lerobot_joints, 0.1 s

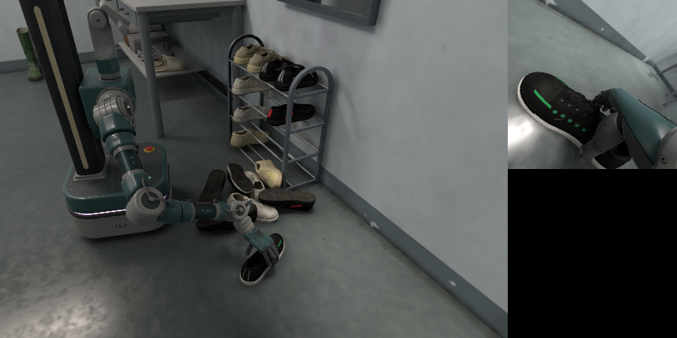R joints 20 56 -45 82 16 -52 72, 524 -436 47, 0 -9 -100, 83 -56 5, 93, tips 14 -13 123, 21 94 125, 4 95 125, -12 95 122, -27 93 108. Torso joints 51. Base. Camera 274 -1282 1057, 20 80 -57, 97 -22 2
{"j1.pos": 20.3, "j2.pos": 56.2, "j3.pos": -44.7, "j4.pos": 81.7, "j5.pos": 16.1, "j6.pos": -51.7, "j7.pos": 72.4, "grip.pos": 96, "thumb_x.pos": 13.5, "thumb_y.pos": -13.1, "thumb_z.pos": 122.5, "index_x.pos": 21.4, "index_y.pos": 94.2, "index_z.pos": 125.4, "middle_x.pos": 4.0, "middle_y.pos": 94.8, "middle_z.pos": 125.2, "ring_x.pos": -12.4, "ring_y.pos": 95.4, "ring_z.pos": 122.0, "little_x.pos": -26.8, "little_y.pos": 92.6, "little_z.pos": 107.9, "t1.pos": 51.3, "forward.pos": 0.0, "left.pos": 0.0, "turn_left.pos": 0.0}

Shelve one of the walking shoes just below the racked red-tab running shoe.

{"j1.pos": 20.3, "j2.pos": 56.4, "j3.pos": -44.6, "j4.pos": 82.0, "j5.pos": 16.3, "j6.pos": -51.9, "j7.pos": 72.3, "grip.pos": 100, "thumb_x.pos": 14.6, "thumb_y.pos": -10.1, "thumb_z.pos": 123.5, "index_x.pos": 21.4, "index_y.pos": 102.2, "index_z.pos": 125.3, "middle_x.pos": 4.0, "middle_y.pos": 103.8, "middle_z.pos": 125.2, "ring_x.pos": -12.4, "ring_y.pos": 104.4, "ring_z.pos": 122.0, "little_x.pos": -26.8, "little_y.pos": 99.6, "little_z.pos": 104.9, "t1.pos": 51.3, "forward.pos": 0.0, "left.pos": 0.1, "turn_left.pos": 0.0}
